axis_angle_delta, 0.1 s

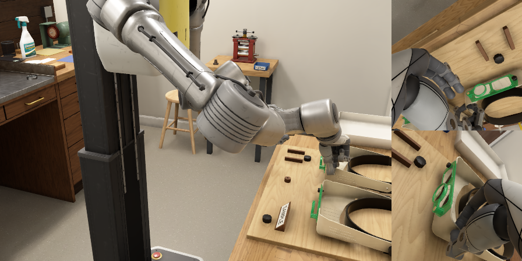R 592 15 918, 20 -3 -98, 25 97 2, 0, tips 19 48 121, 19 61 123, 7 49 67, -11 47 60. L 444 76 1008, 99 2 -14, 13 24 96, 42, tips 14 -21 134, 25 -80 135, 7 -80 135, -11 -43 72. Base. Camera 571 -1009 1466, -33 85 -40, 93 36 0

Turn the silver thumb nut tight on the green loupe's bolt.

right position: 0.0 0.0 -0.1; rotation: -0.21 -0.85 -0.48 0.1; thumb: 0.4 2.7 -1.6; index: 0.6 -2.5 -1.8; middle: 0.0 0.1 0.0; ring: 0.0 0.0 0.0
left position: 0.0 0.0 0.0; rotation: -0.99 -0.03 0.14 0.1; gripper: 4.2; thumb: 0.0 0.0 0.0; index: 0.0 0.0 0.0; middle: 0.0 0.0 0.0; ring: 0.0 0.0 0.0
base: 0.0 0.0 0.0
